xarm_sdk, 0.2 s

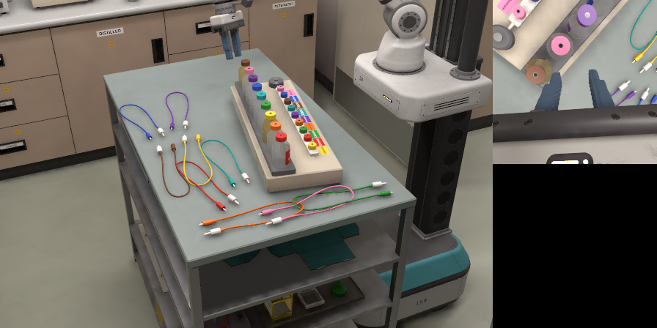R 573 -125 190, -4 33 -94, 80 58 17, 36. Base. Camera 1173 1487 924, -30 -78 -55, -92 38 -3
arm.set_servo_cartesian([572.9, -125.0, 189.7, 169.9, -16.4, 128.8])
arm.set_gripper_position(276)
base.move(0.0, 0.0, 0.0)

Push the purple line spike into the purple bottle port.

arm.set_servo_cartesian([622.7, -118.1, 156.1, 169.6, -22.0, 113.4])
arm.set_gripper_position(229)
base.move(0.3, 0.0, 0.0)
